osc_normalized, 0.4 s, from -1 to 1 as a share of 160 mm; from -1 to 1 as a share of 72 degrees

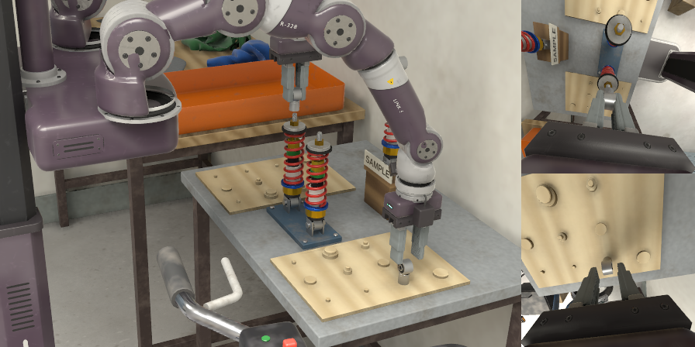R 526 -284 63, -1 1 -100, 100 0 -1, 34. L 453 55 271, 0 0 -100, -100 0 0, 18. Base. Camera -260 -1369 840, 37 82 -43, 91 -40 1

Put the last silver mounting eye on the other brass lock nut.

[-0.001, 0.001, -0.164, -0.005, -0.002, -0.007, 0.99, 0.000, -0.008, -0.051, 0.000, 0.000, 0.000, 0.99, 0.000, 0.000, 0.000]
